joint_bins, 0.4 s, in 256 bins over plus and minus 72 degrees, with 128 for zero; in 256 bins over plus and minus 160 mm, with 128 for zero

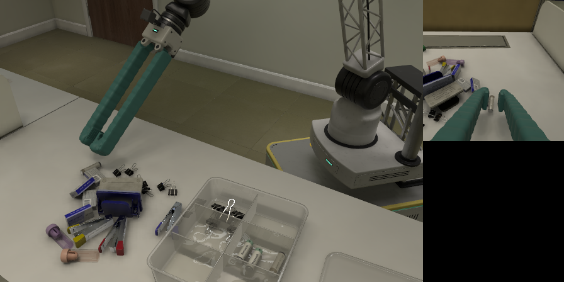R joints -17 17 107 50 14 -59, 993 367 72, 63 39 -67, 52 -85 0, 22. Torso joints 61. Camera 900 1154 592, -18 -80 -57, -98 22 0

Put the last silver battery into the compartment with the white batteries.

128 129 128 132 127 124 30 128
